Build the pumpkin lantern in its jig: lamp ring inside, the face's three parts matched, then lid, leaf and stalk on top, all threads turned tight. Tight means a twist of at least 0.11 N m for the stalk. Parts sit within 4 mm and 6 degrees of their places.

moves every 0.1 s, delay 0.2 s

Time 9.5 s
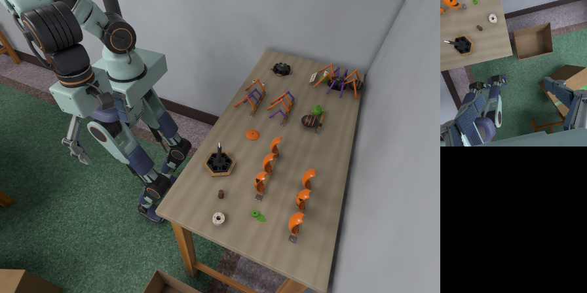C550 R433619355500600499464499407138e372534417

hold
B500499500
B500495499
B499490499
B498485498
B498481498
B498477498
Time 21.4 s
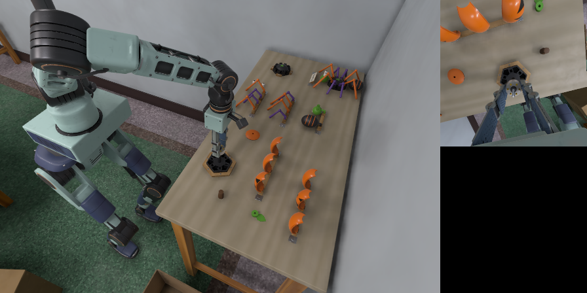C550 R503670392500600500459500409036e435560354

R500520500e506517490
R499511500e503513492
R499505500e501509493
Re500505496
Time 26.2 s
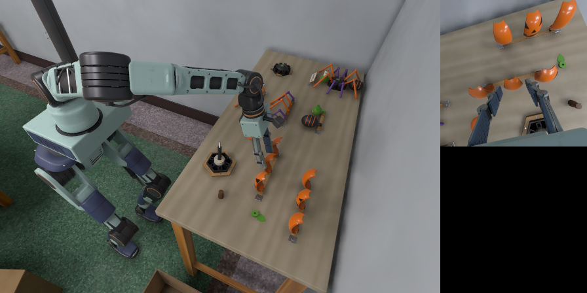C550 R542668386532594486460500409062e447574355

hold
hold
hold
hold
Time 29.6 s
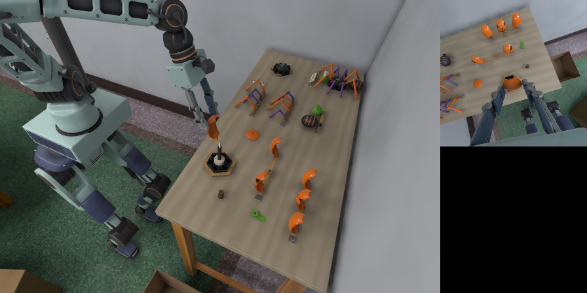C550 R495623386531594484453500412047e396538360

R502474499499504500500e492484532
R502477500500504500500e493484535
R502480501500504500500e494485538
R502483502500503500500e495487542
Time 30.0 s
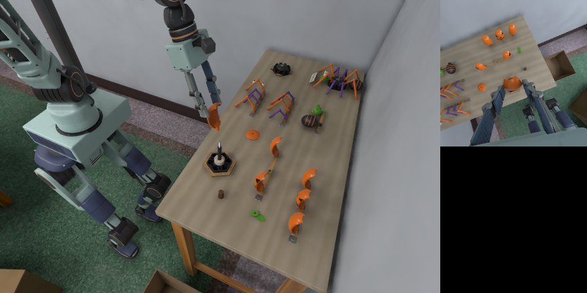C550 R496611385529594482447500415047e392531373

R503485504500503500500e496489546
R503488504499503500500e499492545
R503491504499502500500e501494540
R503494505500502500500e502497532
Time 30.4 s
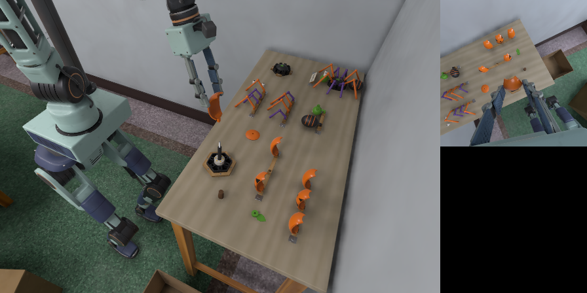C550 R497604387528594480443500418047e390526392

R503496505500502500500e503499522
R504498505500502500500e504500516
R505499506500502500500
R506502507500502499500
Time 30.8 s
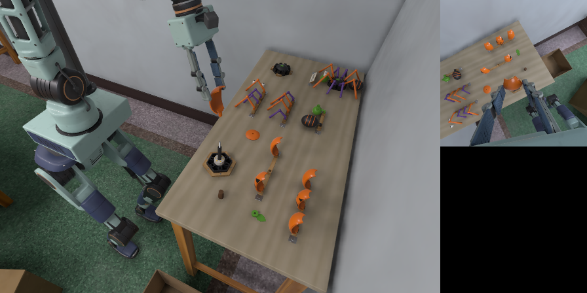C550 R498601389527594479441499420047e392525403

R507504508500502499500e507501508
R507507507500502500500e509501507
R508511506500502500500e511501506
R509515508500502500500e512501505
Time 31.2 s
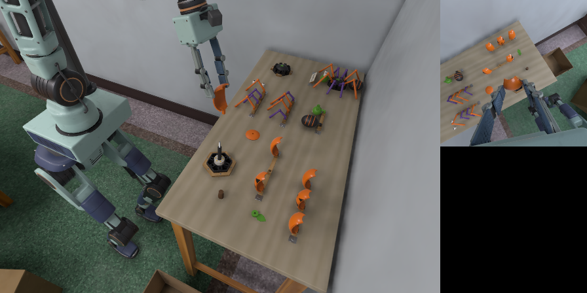C550 R500603392527594478438500422047e395525407

R508518508500502500500e512502504
R509521506500502499500e513503503
R509523506501503499500e514503502
R508525506501503500500e515503500
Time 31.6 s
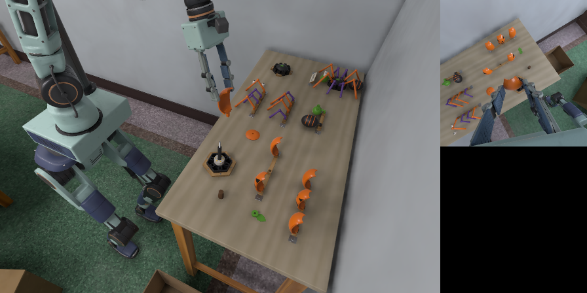C550 R504610395526594477435499424047e400526410

R507527505500502500500e515503500
R507528504500503500500e516504499
R506528505500503499500e516504498
R505529504500503500500e516505498
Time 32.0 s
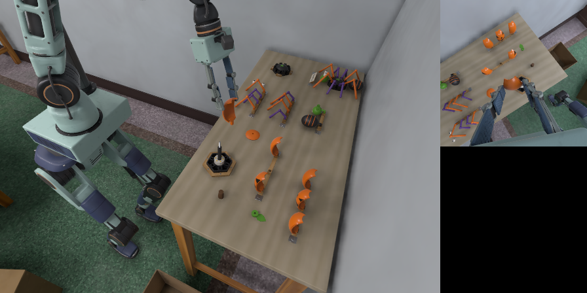C550 R508621398525594476432500426047e407528410

R504527504500503500500e515505498
R503525503500503500500e514505498
R503521502500502499500e512504498
R502516502500502499500e509503498
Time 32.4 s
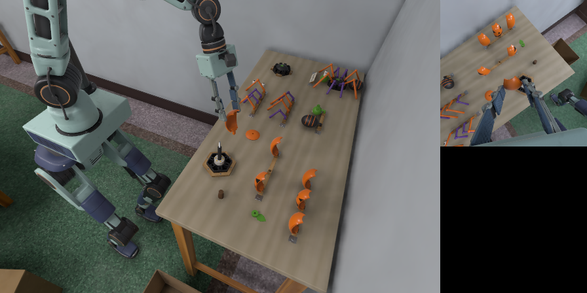C550 R510634399524594475429500430047e414530409

R501512502
hold
R500501500
R499500500
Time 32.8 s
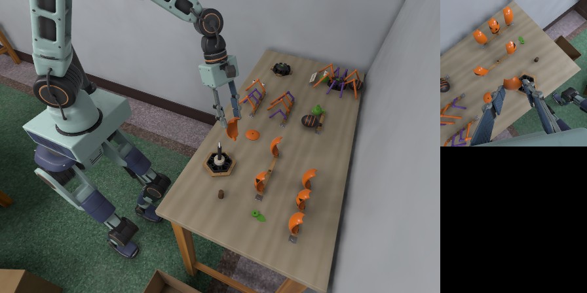C550 R511640400524594474427500432047e417531409

hold
hold
R502505500501509501500
R504510501501520501500
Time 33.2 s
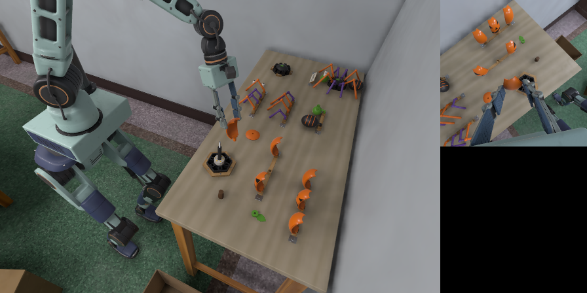C550 R510640400524594475427500432047e417531409

R507516502501532500500
R508518502501541500500
R507519503501546500500
R507520503501548499500
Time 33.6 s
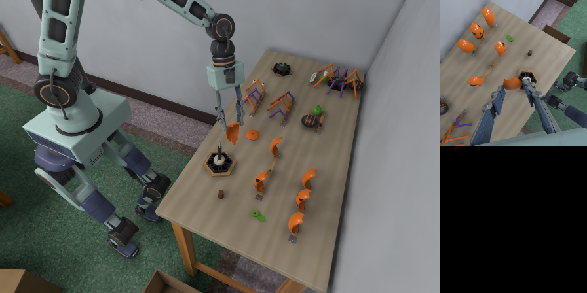C550 R512645401513594470408500462047e425535412

R506519502501549499500
R506519502502549499500
R505520502501546498500
R503519501501541498500
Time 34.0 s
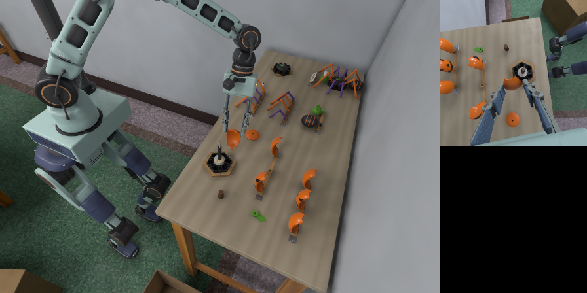C550 R515655402487595471409500541047e445550419

R501515500501530498500
R499511499501520499500
R498508499500510500500
R499506499500504500500
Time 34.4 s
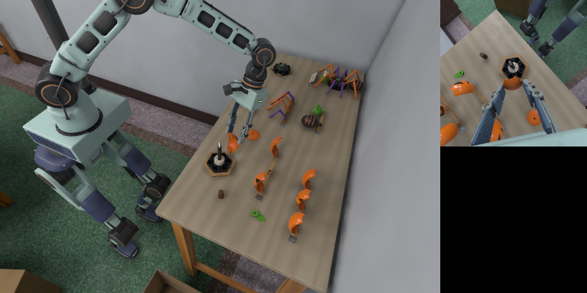C550 R516662402477596481438501579047e452557419

hold
hold
R500500500
hold
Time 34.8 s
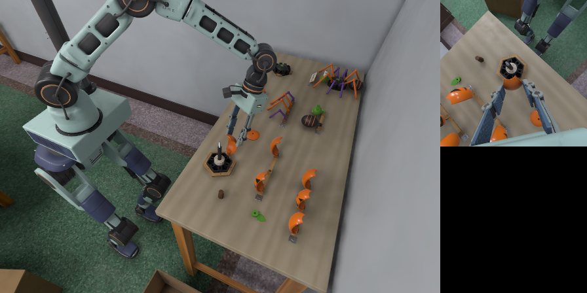C550 R516663402477596482441501581047e452558418

hold
R496503498
R493506497
R493507497
R496507498
R498507498
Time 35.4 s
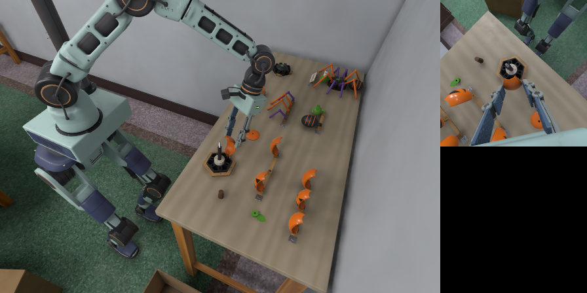C550 R514665401477596482441501581047e452557418

R500507499
hold
hold
hold
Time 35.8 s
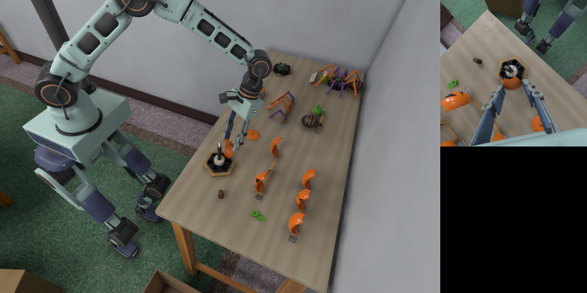C550 R513668400477596482441501581047e452558418

R500505500
R500509500
R500507500
R500502500
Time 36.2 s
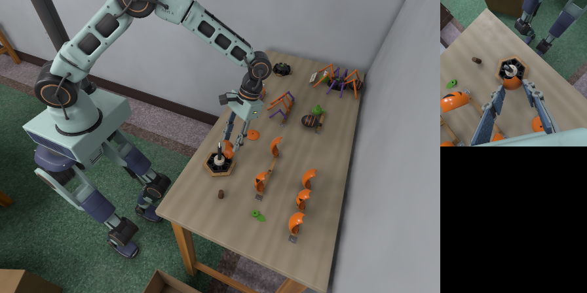C550 R513670400477596482441501581047e453559418

hold
hold
R500501500500500500514
hold
hold
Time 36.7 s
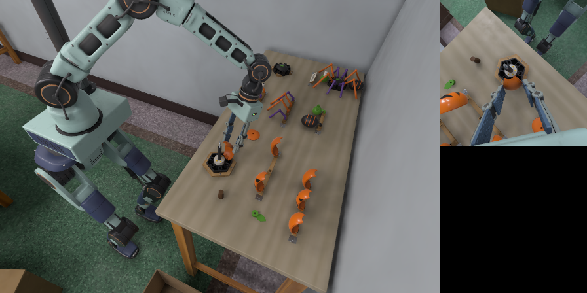C550 R513670400477596482441501581047e453559418

hold
hold
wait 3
R502489501500498500500
R505480500500496500500
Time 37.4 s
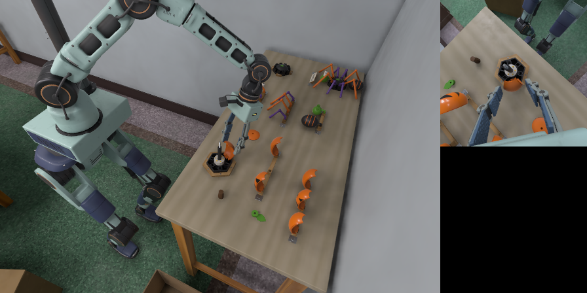C550 R513671400477596482441501581062e453559418

R509477491500490500500
R514480479500482500500
R520484465500471501500
R525488453499462501500
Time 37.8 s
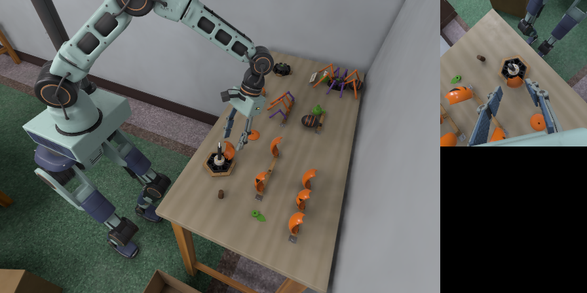C550 R516663398479596479432501573062e452557417

R527493446499455501500e499496473
R528496445499451500500e496494468
R527498445499449500500
R527499448499449500500
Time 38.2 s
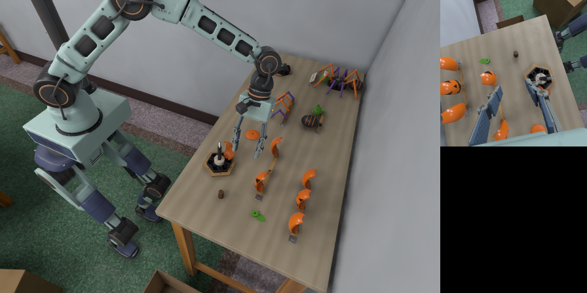C550 R528658378493595470403500523062e452555405

R528500447499449499500
R528501446499450499500
R529503445499452499500
R529505448499457499500
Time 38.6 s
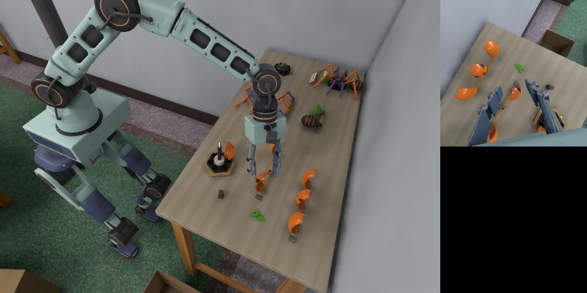C550 R540658355516595473414500449062e450556387

R523507458499468499500
R516508474500480499500
R509507488500489499500
R504506495500495499500
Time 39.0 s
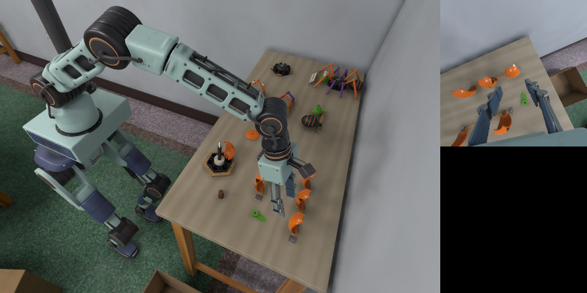C550 R551660335528595484453499412062e451567368

R502503499
hold
hold
hold
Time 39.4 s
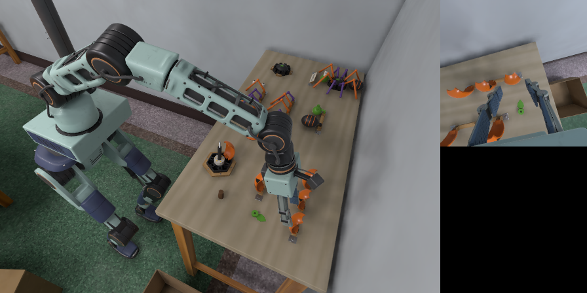C550 R553662333530594487460500408062e451569367

hold
R503509499
R507517498499501500500
R507519497
R505515498
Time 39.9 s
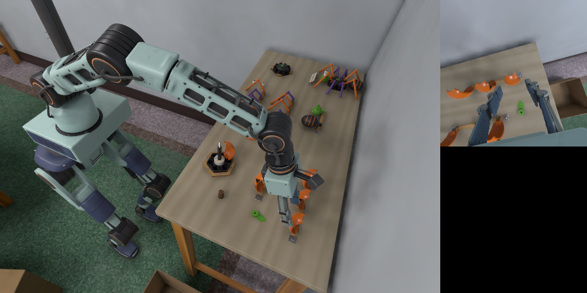C550 R554664333530594487460500408062e453571367

R503509499
R502504500
hold
hold
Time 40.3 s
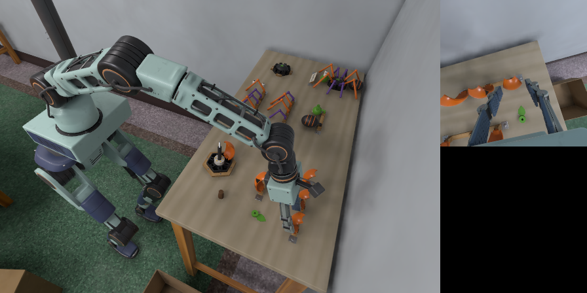C550 R556670332530594486459499409062e455575366

R500501500500500500482
hold
R500500500
hold
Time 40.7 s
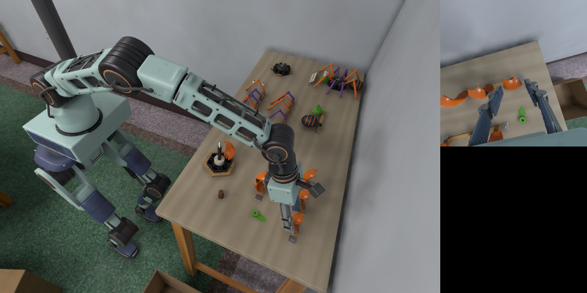C550 R556670332530594486459499409048e455575366

hold
R500500500500500500494
hold
hold
R499491501
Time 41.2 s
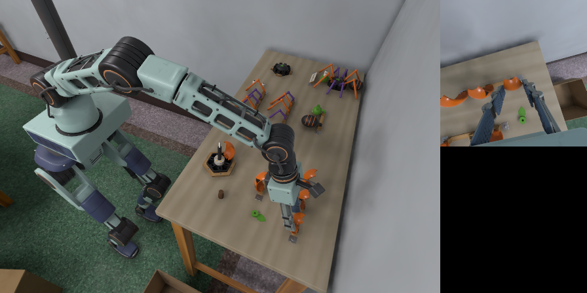C550 R556670332530594486459499409048e455575366

R497481502500498500500
R490476507500491500500
R481477514501483500500
R469474522501472501500
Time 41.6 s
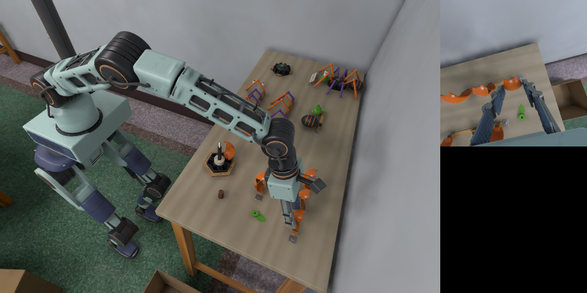C550 R554664333531594487464499407048e452570366

R460471529501462502500
R457472532501456502500e455473479
R456474533501454502500e458481479
R457477532500453502500e465488482
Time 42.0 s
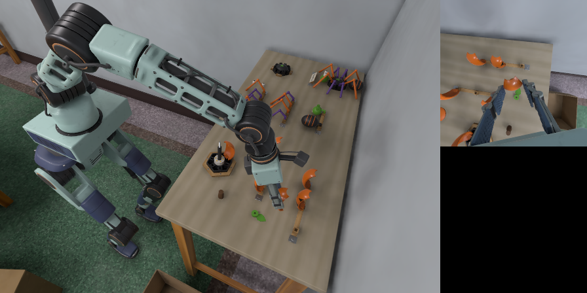C550 R538652344533594504515499401048e435555360

R460481531500455502500
R463487529501459502500
R467493527501463502500
R471501526500467502500
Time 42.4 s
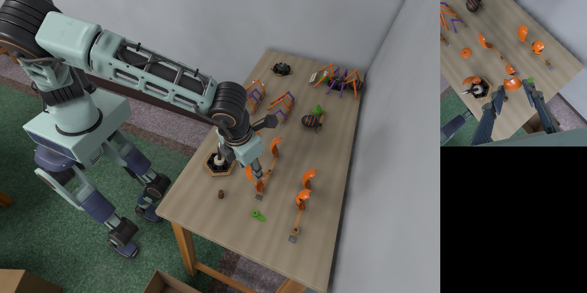C550 R521644357523595521572499431048e422550354

R474507525500471502500
R479514522500474501500
R482521520500474501500
R487529520500474501500
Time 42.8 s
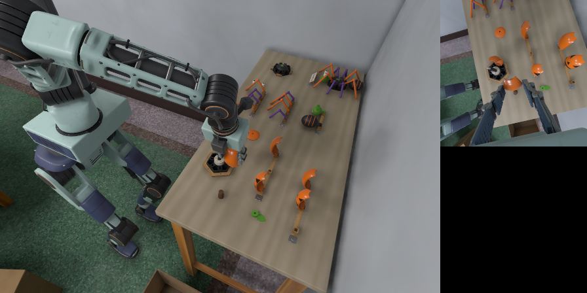C550 R509646368510596528595499469048e419551352

R490534518500475500500
R494530513500480500500
R497521508500488500500
R499513505499494500500
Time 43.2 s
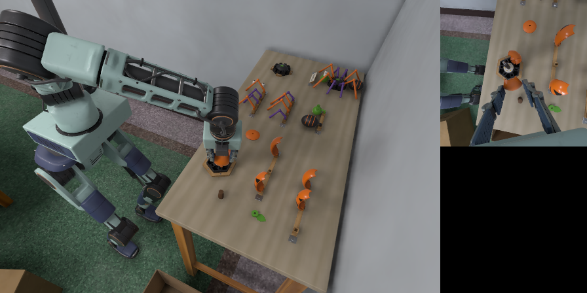C550 R504659375499596530600500505048e424558348

R500508502
R500503500
hold
R500500500
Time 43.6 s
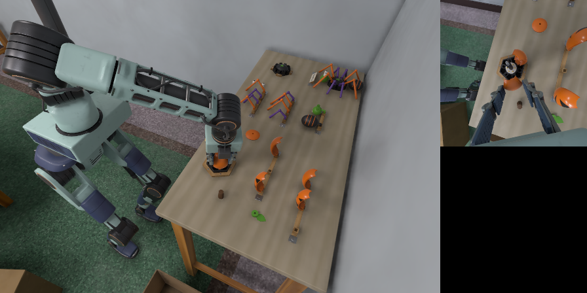C550 R504663376497596529599500510048e426559348

hold
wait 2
R500502504501500499500
R500504507501500498500
R500506507
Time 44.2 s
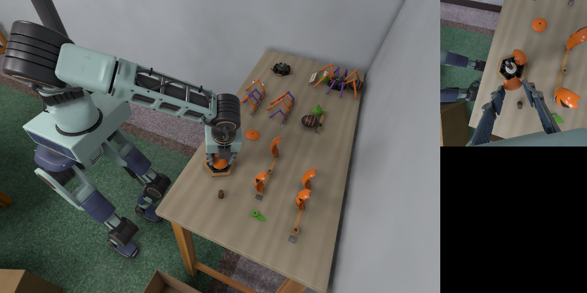C550 R504664377498596529599499510048e426559348

R500506505
R500507502
R500506501
R500504501
